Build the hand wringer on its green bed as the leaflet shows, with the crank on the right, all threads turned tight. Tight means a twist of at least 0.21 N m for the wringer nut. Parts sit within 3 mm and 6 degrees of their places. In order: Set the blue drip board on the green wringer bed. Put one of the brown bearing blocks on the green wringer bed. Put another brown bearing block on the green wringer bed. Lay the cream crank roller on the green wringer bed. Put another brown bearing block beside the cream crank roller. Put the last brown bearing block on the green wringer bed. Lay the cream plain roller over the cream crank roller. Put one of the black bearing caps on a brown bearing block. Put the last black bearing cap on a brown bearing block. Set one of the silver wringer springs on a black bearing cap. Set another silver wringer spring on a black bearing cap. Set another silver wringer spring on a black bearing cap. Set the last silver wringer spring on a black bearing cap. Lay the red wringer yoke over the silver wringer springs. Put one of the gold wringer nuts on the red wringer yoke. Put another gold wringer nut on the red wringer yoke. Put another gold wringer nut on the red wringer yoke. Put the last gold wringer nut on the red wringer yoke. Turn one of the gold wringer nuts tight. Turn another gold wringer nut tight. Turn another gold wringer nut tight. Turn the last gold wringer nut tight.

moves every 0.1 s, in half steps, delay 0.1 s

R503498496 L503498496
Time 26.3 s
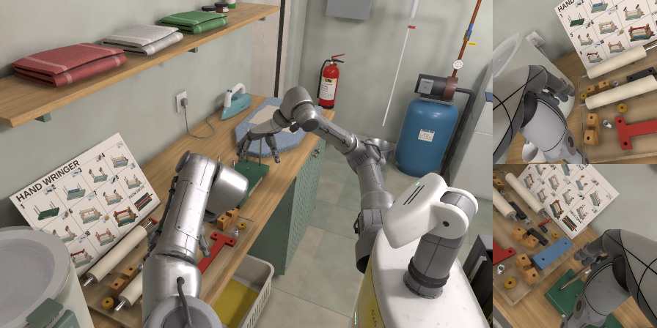C533 R511659507500600500401500513104t509490633i525612635m507613635r489613631e605663517 L463660407500600500599500487104t509510633i525388635m506387635r489387631e478612316

B500498500
B500494499
B500488497
B499481495
B499474494
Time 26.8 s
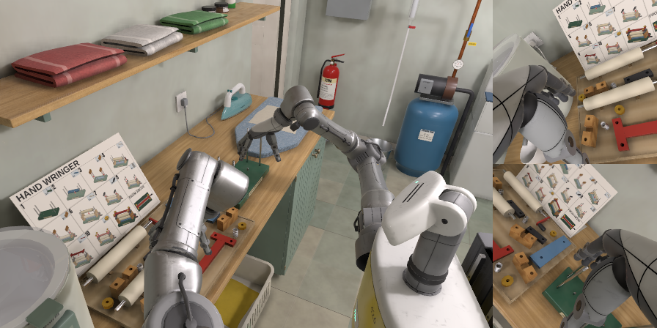C533 R513659510500600500401500514104t509490633i525612635m507613635r489613631e606663519 L463660410500600500599500486104t509510633i525388635m506387635r489387631e478612319

R504498503 B499468493
B499462491
B498456490
L502498499 B498452489
B498448487
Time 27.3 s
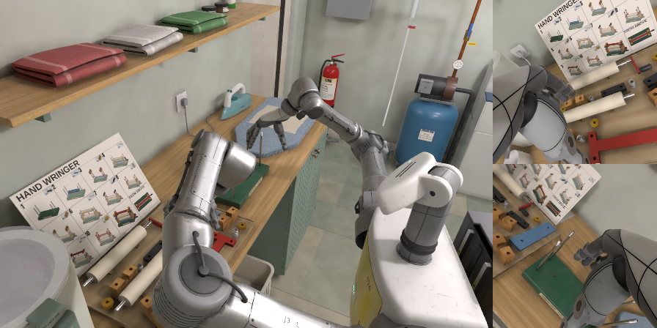C533 R521659532500600500401500517104t509490633i525612635m507613635r489613631e613663536 L468660433500600500599500483104t509510633i525388635m506387635r489387631e480612340

B498443486
B498440486
B498437486
B497435485
B497433484
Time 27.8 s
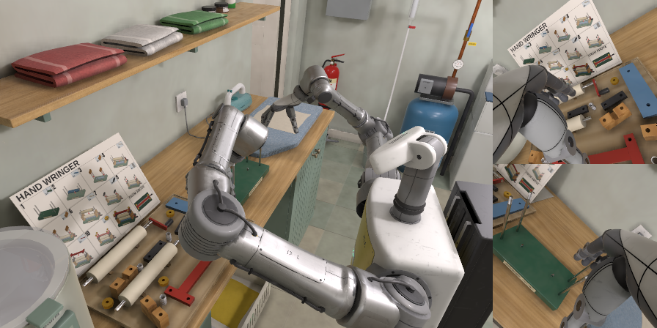C533 R535659565500600500402500522104t509490633i525612635m507613635r489613631e627663564 L478660469500600500598500478104t509510633i525388635m506387635r489387631e485612374

B497433484
B497432484
B497433484
B498434485
B498435485
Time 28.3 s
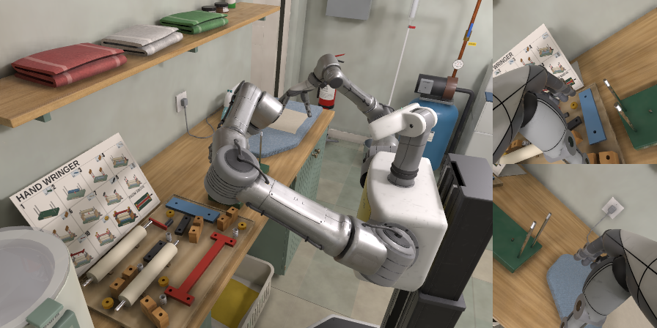C533 R553659603500600500404500527104t509490633i525612635m507613635r489613631e645663596 L491660510500600500596500473104t509510633i525388635m506387635r489387631e492612414

B498438486
B498441486
B498446487
B498450488
B498454489
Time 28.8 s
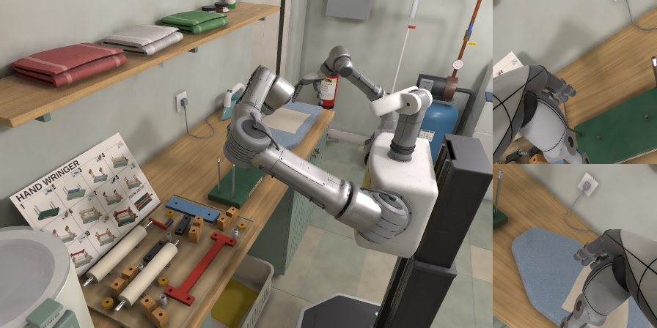C533 R571659635500600500405500532104t509490633i525612635m507613635r489613631e662663624 L504660545500600500595500468104t509510633i525388635m506387635r489387631e501612450

B498459490
B498465492
B499470493
B500477495
B500483496
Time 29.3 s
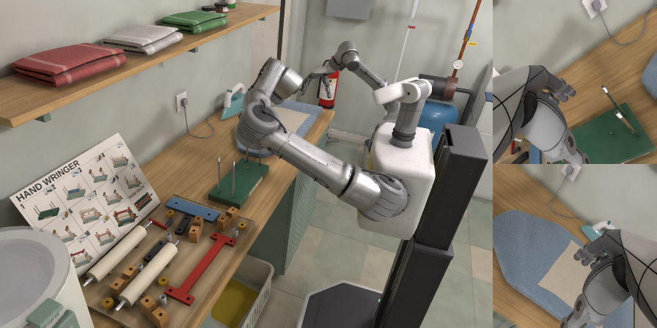C533 R583659654500600500406500535104t509490633i525612635m507613635r489613631e675663641 L513660567500600500594500465104t509510633i525388635m506387635r489387631e507612473

B500490498
hold
hold
hold
hold
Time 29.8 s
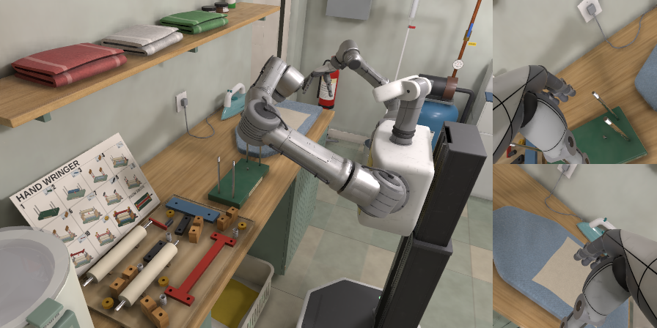C533 R584659657500600500406500535104t509490633i525612635m507613635r489613631e677663646 L514660570500600500594500465104t509510633i525388635m506387635r489387631e509612479

hold
hold
Lr500504501
Lr499525499
Li501500500r499561478
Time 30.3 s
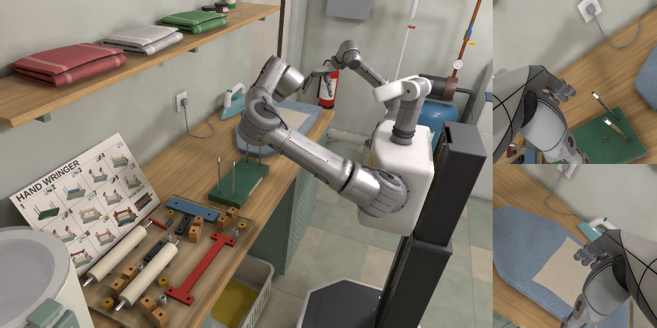C533 R585659657500600500406500535104t509490633i525612635m507613635r489613631e678663646 L514660571500600500594500465104t509510633i525388635m506387635r489389632e509612479

Lr500563450
Lr502539444
hold
Lr501501486
Lr500500496
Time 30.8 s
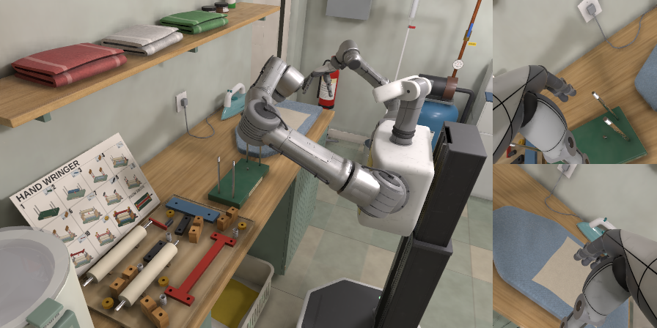C533 R585659657500600500406500535104t509490633i525612635m507613635r489613631e677663646 L514660571500600500594500465104t509510633i526388635m506387635r489456574e509612479

L501494497t500499500i500501500m500501500r500500498
L501482497
L503468496
L503452496
L503446496
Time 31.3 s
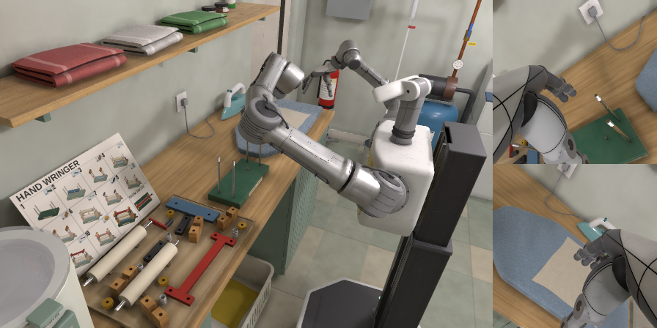C533 R584659657500600500406500535104t509490633i525612635m507613635r489613631e677663646 L514656570500600500594500465104t509509633i526389635m506388635r489457571e510611479

L501454497
L501468497
L501484497
hold
hold
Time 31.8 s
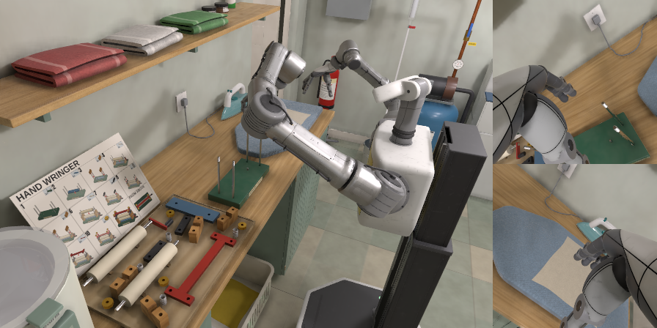C533 R585659657500600500406500535104t509490633i525612635m507613635r489613631e677663646 L514647571500600500594500465104t509509633i526389635m506388635r489457571e512606478

hold
hold
L502496495
L503496494
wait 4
L504500498501500497500
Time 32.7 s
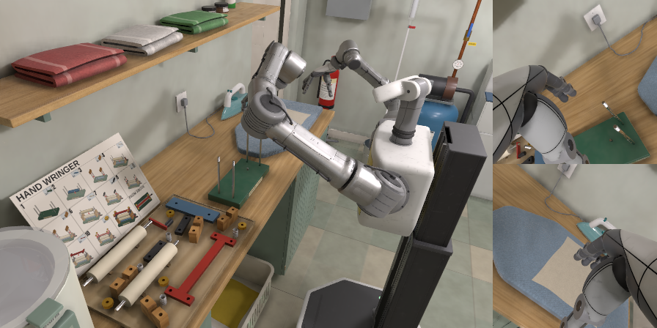C533 R585659657500600500406500535104t509490633i525612635m507613635r489613631e677663646 L515647570500600500594500465104t509509633i526389635m506388635r489457571e512606478

L511502499503500494500
L520506499508500489500e497502495
L528508501511500483500e497500490
L538508503514500475500e495502487
L547508503516498467500e493504483
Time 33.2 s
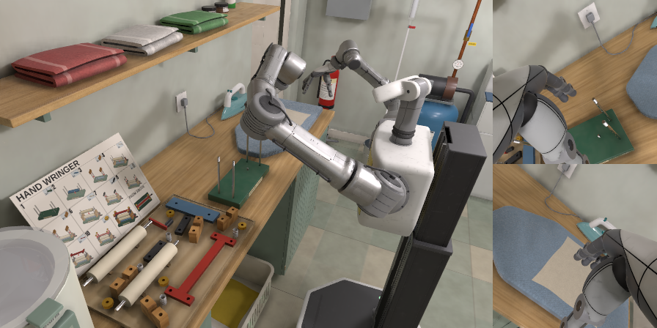C533 R585659657500600500406500535104t509490633i525612635m507613635r489613631e677663646 L519649571510599505593493464104t509509633i526389635m506388635r489457571e511606477

L557504502520496460500e491504478
L566498501522494452500e489506474
L573492502523490445500e490506472
L578482502526484437500e490508467
L578468502525478428500e489508463
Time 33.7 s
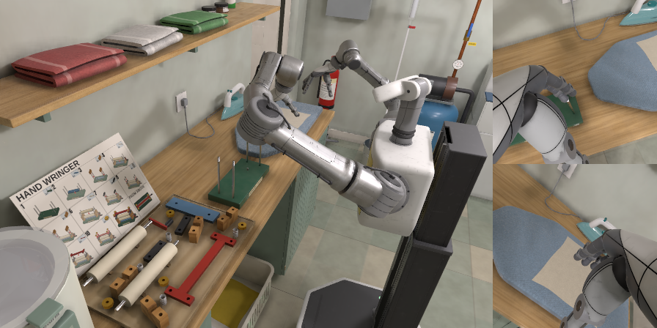C533 R585659657500600500406500535104t509490633i525612635m507613635r489613631e677663646 L537649573547585524586462466104t509509633i526389635m506388635r489457571e509607470

L575452501524472420500e488510459
L565436504522466414500e487510455
L550422505521460406500e487512455
L528408506517452399500e487516450
L497400508513444392500e489516445
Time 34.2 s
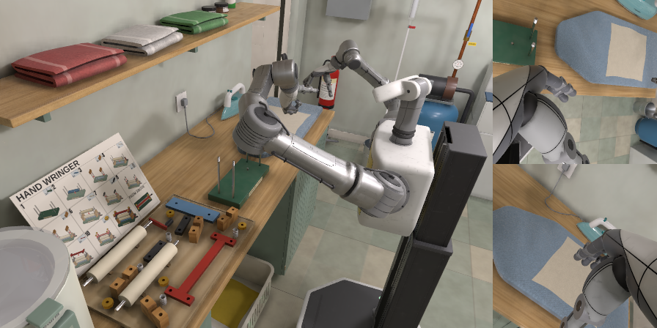C533 R585659657500600500406500535104t509490633i525612635m507613635r489613631e677663646 L555631576578528556548415476104t509509633i526389635m506388635r489457571e507607459

L464402510508440385500e492516446
L428408509503434381500e492518446
L391426503499428377500e493520443
L359452495497422373500e495520439
L333486484492418373500e498520440
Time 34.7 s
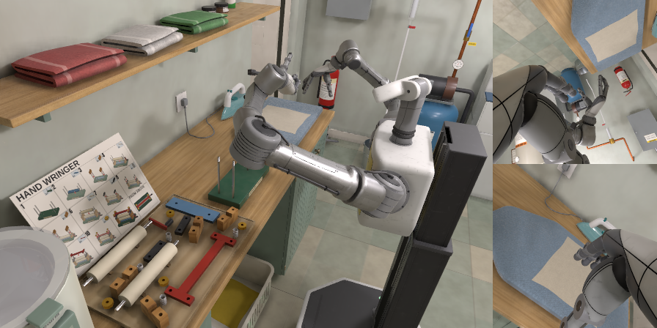C533 R585659657500600500406500535104t509490633i525612635m507613635r489613631e677663646 L537607581526467591462410478104t509509633i526389635m506388635r489457571e505609445

L311524471490416374500e497522447
L292556465491414379500
L277582463490414390500e491526487
L270602467490416404500e484534513
L275622462488418416500e481536533
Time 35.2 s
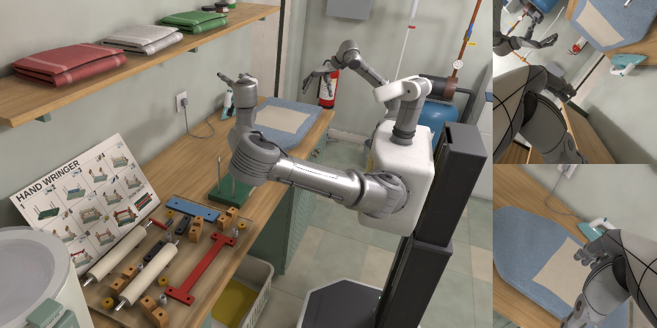C533 R585659657500600500406500535104t509490633i525612635m507613635r489613631e678663646 L481619575435500576427473437104t509509633i526389635m506388635r489457571e505614434

L298638455484422422500e479540545
L331646440482426426500e479542547
L365650424480432427500e481546542
L401638405478440432500e484546529
L433618390476452436500e488544511
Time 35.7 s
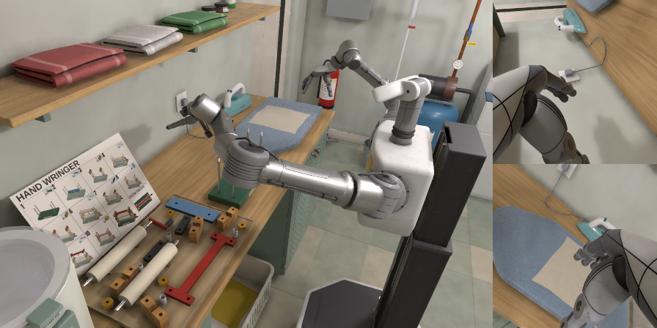C533 R584659657500600500406500535104t509490633i525612635m507613635r489613631e678663646 L435658559423560522470496405104t509509633i526389635m506388635r489457571e500623443

L466594380476466441500e490542494
L499568381477482444500e492540481
L520548388481496447500e494538476
L532530402487506450500e495534478
L541522415493514452500e497530481
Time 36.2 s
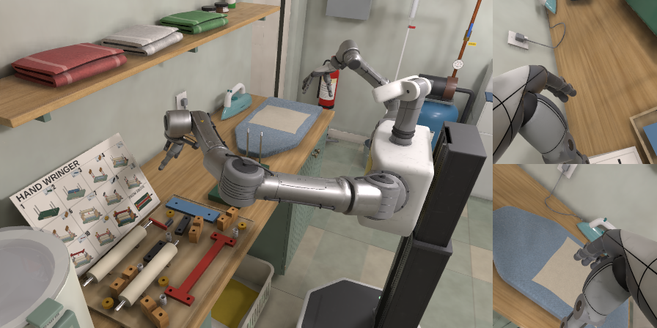C533 R585659657500600500406500535104t509490633i525612635m507613635r489613631e678663646 L432680530460591494484487402104t509509633i526389635m506388635r489457571e498634439

L545512427497518456500e498528483
L544504438500520462500e500526487
L541498449504520469500
L536494456504518473500
L531490464505516479500
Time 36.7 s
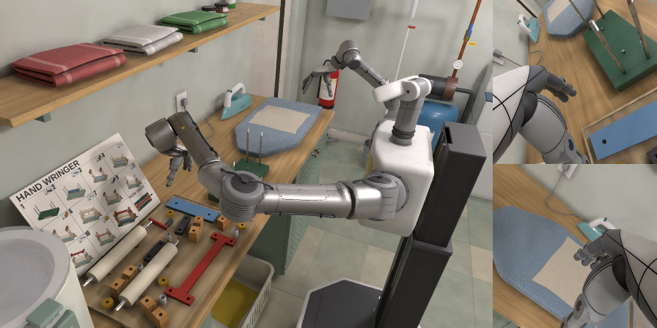C533 R585659657500600500406500535104t509490633i525612635m507613635r489613631e678663646 L444682514490600498465495406104t509509633i526389635m506388635r489457571e498640432

L524492472505512484500
L515496481503508489500
L508496489502504495500
L504498495501502497500
L503498496
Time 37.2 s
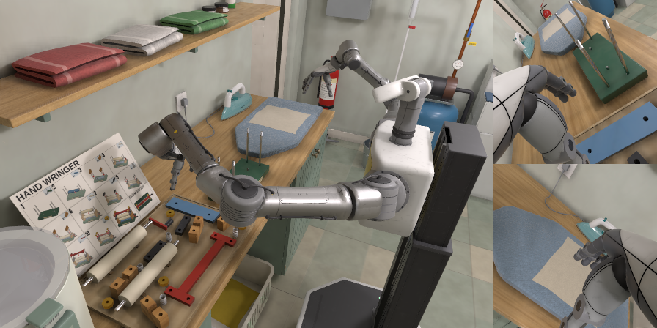C533 R584659657500600500406500535104t509490633i525612635m507613635r489613631e678663646 L448681509500600501458501409104t509509633i526389635m506388635r489457571e498642430

hold
L501498497
L501506497t501495501i500505501m500503500
L501522497t501491501i500509501m500507500
L501544497t502489500i500511500m500510500
L501568497t502489500i500511500m500511500
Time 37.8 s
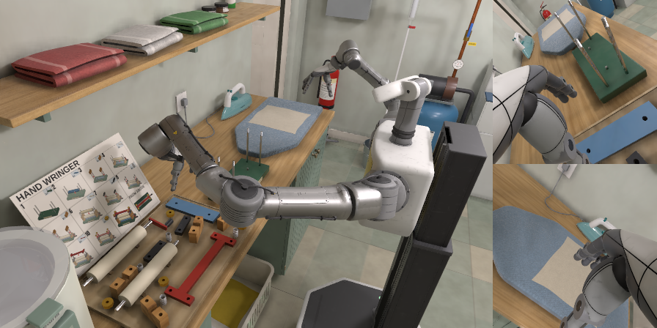C533 R585659657500600500406500535104t509490633i525612635m507613635r489613631e678663645 L448683509501600501458501409096t510505634i526394636m506391635r489457571e498643430

L501572497t502490500i500510500m500511500
L503560496t501495500i500504500m500505500
L504536498t501496500i500504500m500505500
Lt500497500i500501500m500502500
Lt501487500i499506500m500507500r500500498
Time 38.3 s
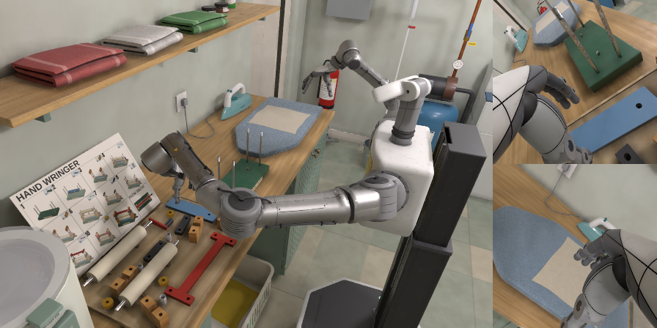C533 R584659657500600500406500535104t509490633i525612635m507613635r489613631e678663645 L448698509501600501458501409071t512492634i526406636m506404635r489457571e498651429

Lt500499500i500501500m500502500r501500500
Lr500500501
L500508496r500500501
L500526496
L501544497
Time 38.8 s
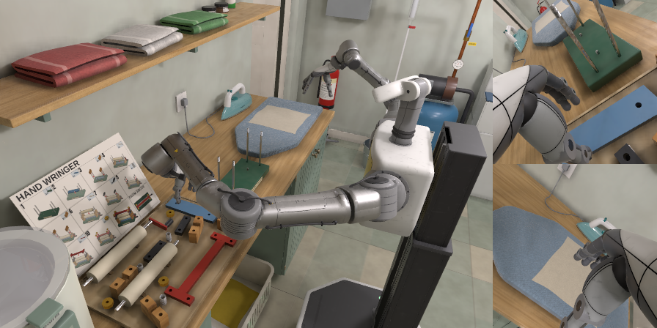C533 R585659657500600500406500535104t509490633i525612635m507613635r489613631e678663645 L448699509501600501458501409064t512489634i526408636m506408635r489457572e498652428

L502556499
L502556499e502528504
L502544499501500502500e500520504
L503528496e499510503
L503512496
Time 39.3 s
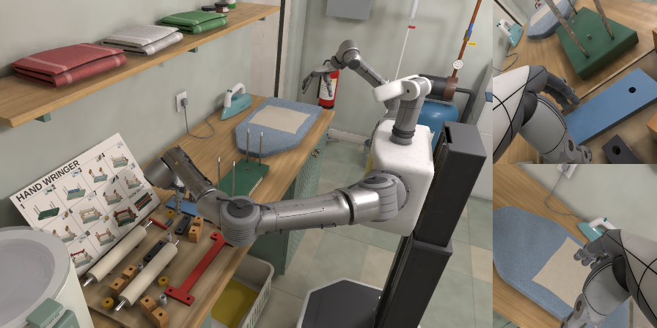C533 R584659657500600500406500535104t509490633i525612635m507613635r489613631e678663645 L448712509501600501458501409065t512490634i526408636m506408635r489457571e498658429

hold
hold
hold
Lt501496500i500503500m500503500
Lt501493500i500506500m500507500
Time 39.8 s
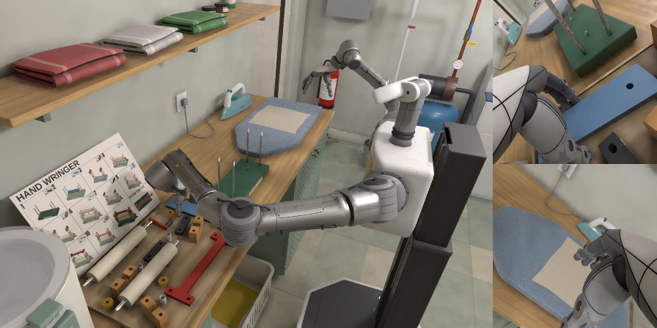C533 R585659657500600500406500535104t509490633i525612635m507613635r489613631e677663646 L448714509500600501458501409065t512489634i526408636m506408635r489457571e498658428

Lt502490500i500509500m500510500
Lt502488500i500511500m500511500
Lt500499500i500500499m501500500
Lt500494499i500500499m500500499r500500498
Lt501487498i499503499m500503498r500500497
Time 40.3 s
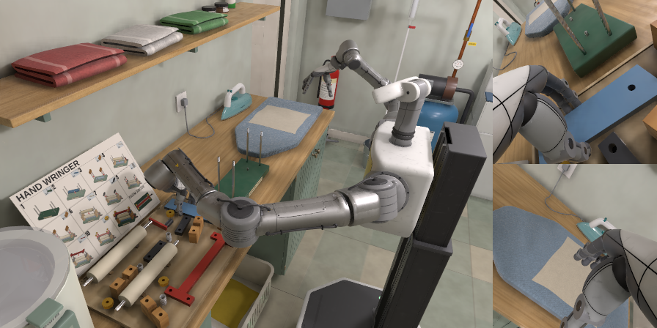C533 R585659657500600500406500535104t509490633i525612635m507613635r489613631e677663646 L448714509500600501458501409052t513485634i526416635m507416636r489456571e498658428

Lt501482497i499507499m500507498r500500497
L502492499t501484498r500500497
L502474499t501481497i499510499m500510498r500500497
L502448499500496500500t501482497i499511499r500500497
L504420498500484500500t501482497r500500497
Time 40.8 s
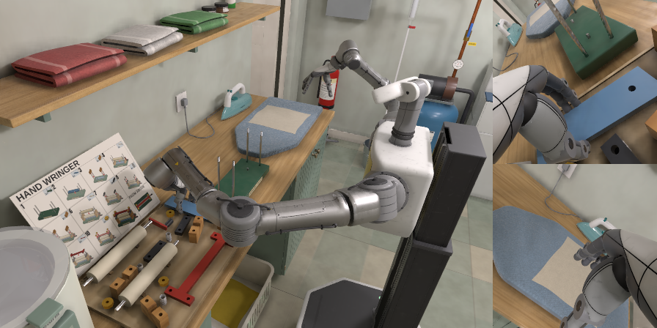C533 R584659657500600500406500535104t509490633i525612635m507613635r489613631e677663646 L448711509500600501458501409049t513482634i525416635m507417635r489456566e498658428

L504400500500472500500t501482497r500499497
L506390499500464500500t501482497r500499497e513438468
L508388503502462499500t501481497r500499497
L512394505502460499500t501481497r500499498
L514400509500460500500t501481497r500499498
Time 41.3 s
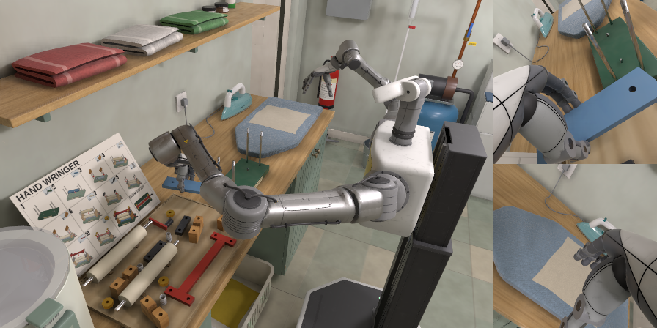C533 R585659657500600500406500535104t509490633i525612635m507613635r489613631e678663646 L449685510500600501484501401049t513482634i525417635m507417635r489455562e500644421

L517404511500460500500t501481497r500498499
L522408516503462501500t500481497e516442487
L527412517503460501500t500481497
L532418522500460500500t500481497i500509499
L537424528500460500500t500481497
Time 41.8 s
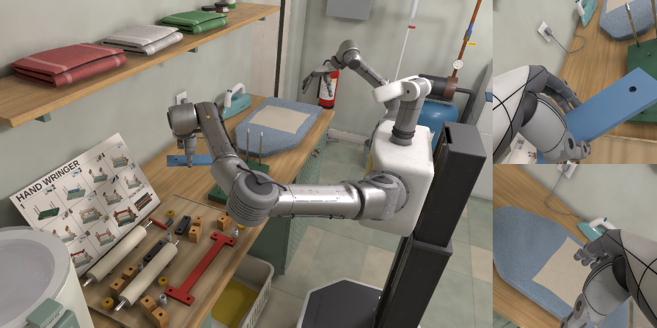C533 R585659657500600500406500535104t509490633i525612635m507613635r489613631e678663646 L454661514499600501520502402049t513482634i525417635m507417635r489453560e504630417

L545434535500462500500t500481497
L554446542500460500500t500481497
L561458547500460500500t500481497
L566476553502460499500t500481497
L570494556502460499500t500481497
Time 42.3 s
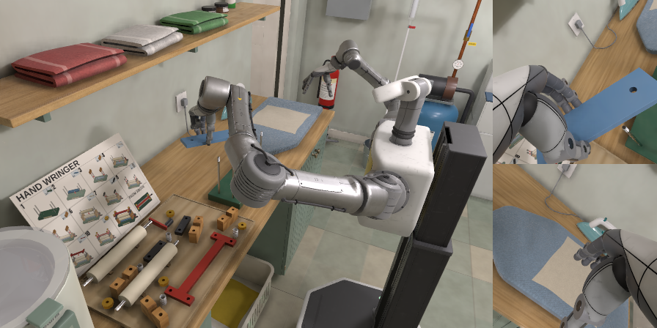C533 R585659657500600500406500535104t509490633i525612635m507613635r489613631e678663646 L467647525499600500553501415049t513482634i526417635m507417635r489453560e507618419

L570514556500460500500t500481497e496472549
L571526558500462500500t500481497e494476557
L571540558500462500500t500481497e491484568
L570554556500462500500t500481497
L566568553502462499500t500481497
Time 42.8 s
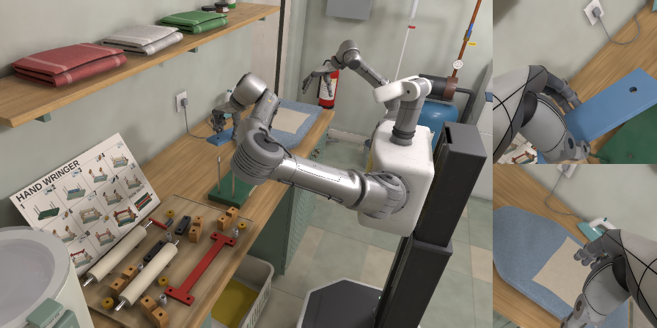C533 R585659657500600500406500535104t509490633i525612635m507613635r489613631e677663646 L485654540499600500579501439049t513482634i526417635m507417635r489453560e506611432

L555580544502466499500t500481497
L534596525500478500500t500481497m499509499
L516608510500490500500t500481497e478550536
L506614499t500481497
L503612496t500481497m500509498
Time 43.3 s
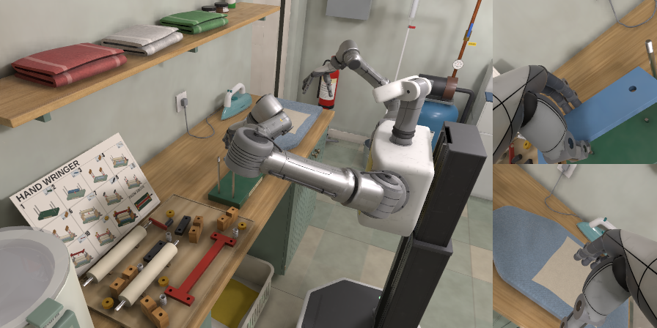C533 R584659657500600500406500535104t509490633i525612635m507613635r489613631e677663646 L495678548499600500590501457049t513482634i526417635m507417636r489453560e502618448

L501610497t500481497
L501598497t500481497e485562515
L503572496t500481497
L503542496t500481497
L503518496t500481497
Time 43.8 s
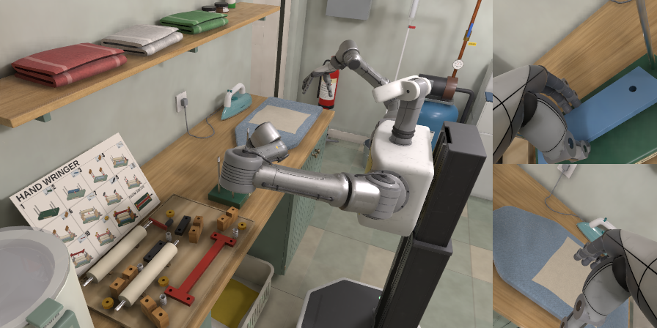C533 R584659657500600500406500535104t509490633i525612635m507613635r489613631e678663646 L495702548499600500590501457049t513482634i526417635m507417636r489453560e497633451

Lt500481497
L501498497500498500500t500481497
Lt500481497
Lt500481497
L499498498502500499500t500481497
L497498499505502497500t500481497
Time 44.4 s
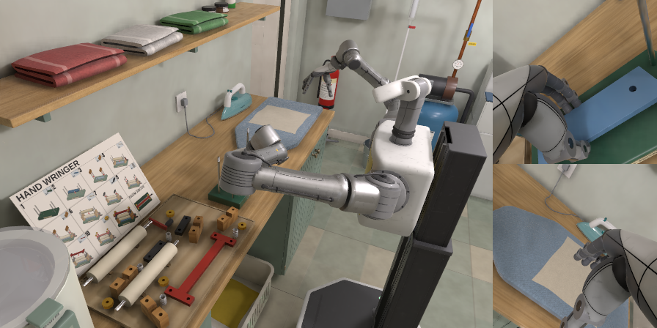C533 R585659657500600500406500535104t509490633i525612635m507613635r489613631e678663646 L495704548499600500591501458049t513482634i526417635m507417636r489453560e497635451

L495500498506502499500t500481497
L495504498506502499500t500481497
L497508499t500481497
L501510497t500481497
L503510496t500481497
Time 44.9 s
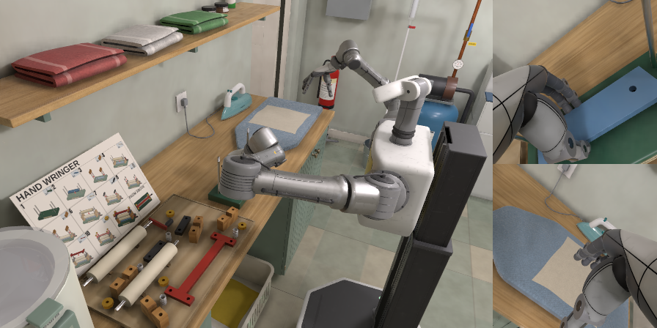C533 R584659657500600500406500535104t509490633i525612635m507613635r489613631e677663646 L494705549500600504590501456049t513482634i526417635m507417636r489453560e497638449

L501508497t500481497
L501508497t500481497
L501508497t500481497
L501506497t500481497
Lt500481497
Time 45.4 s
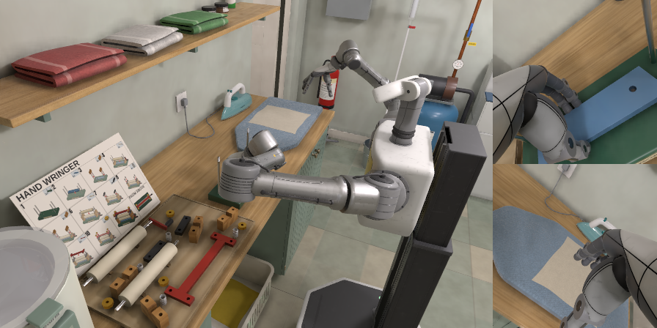C533 R585659657500600500406500535104t509490633i525612635m507613635r489613631e678663646 L494708548500600504590501456049t513482634i526417635m507417636r489453560e496640449

Lt500481497
Lt500481497
Lt500481497
Lt500489499i499505499m500505499
Lt500499500i500501500m500501500
Lt500501500i500499500m500499500
hold
L501492497t500501500i500499500m500499500
L501472497i500499500m500499500
L501442497502504499500t499504500i500495500m500495500
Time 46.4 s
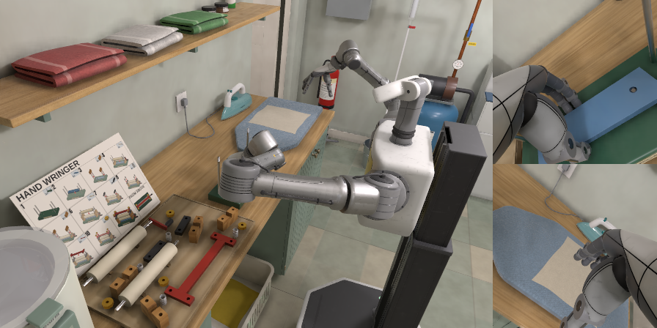C533 R585659657500600500406500535104t509490633i525612635m507613635r489613631e678663646 L494708548500600504590501456053t513484634i526415636m507416636r489453560e496640449

L502412495504514498500t499507500i500492500m500492500r500502505e511444474
L499396489505524497500t499509500i500490500m500490500e516434453
L495386482509530495500t498510500i499490500m500490500r500501506e520438440
L489386474508532494500t498510500i499490500m500490500r500501506e523448432
L483388464508534494500t498510500i500489500m499489500r500501505e527452427
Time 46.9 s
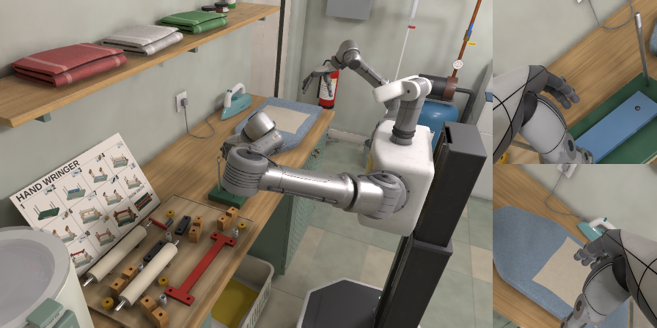C533 R585659657500600500406500535104t509490633i525612635m507613635r489613631e678663646 L493683547504600508581501441076t511495634i526403636m507403636r489455566e499627440

L476400449509536491500t498510500i500490500m499489500r500501504e531462421
L469414433509538491500
L461436417508538489500
L457462405506538490500
L453488402506538490500
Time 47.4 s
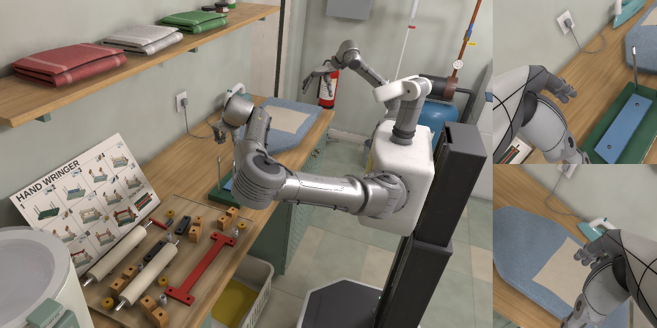C533 R585659657500600500406500535104t509490633i525612635m507613635r489613631e678663646 L486662531514598511558501418100t509507634i526391636m506391636r489456571e507619418

L452512401505538488500
L453530402504536487500
L454542404502538487500
L456550408501538488500e495544487
L457560410501538488500e491546496
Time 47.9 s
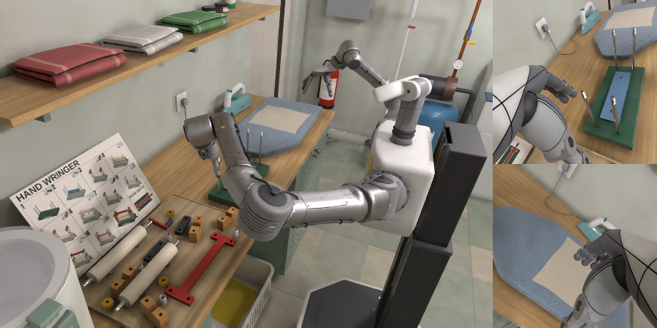C533 R585659657500600500406500535104t509490633i525612635m507613635r489613631e678663646 L474667507527596509527501404100t509507634i526391636m506391636r489456571e511628404

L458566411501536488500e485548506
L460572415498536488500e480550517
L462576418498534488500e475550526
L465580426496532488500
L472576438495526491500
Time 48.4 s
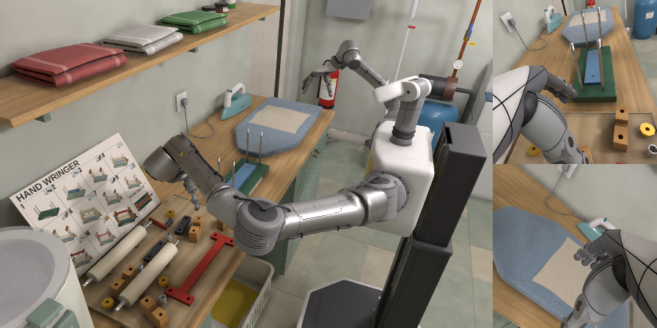C533 R584659657500600500406500535104t509490633i525612635m507613635r489613631e678663646 L463684486537593500497502400100t509507634i526391636m506391636r489456571e508639404

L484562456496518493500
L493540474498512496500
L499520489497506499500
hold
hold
